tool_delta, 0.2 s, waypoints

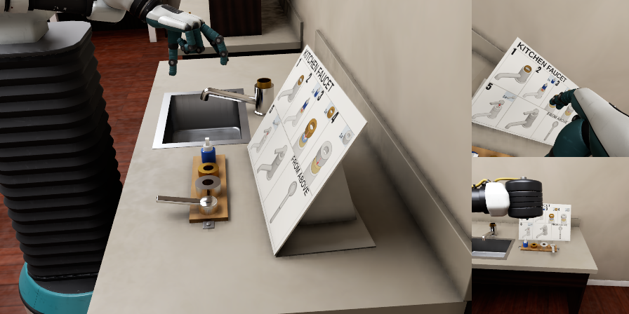R -96 335 973, 22 96 -17, 95 -25 -17, 96, tips 15 -12 123, 24 105 124, 6 106 125, -10 40 66, -21 39 60. Base. Camera 608, -2 50 86, 100 4 0

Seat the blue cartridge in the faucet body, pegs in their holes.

R470497510501497507500t500500500i499500500m500500500r500500500l500500500 B500500500
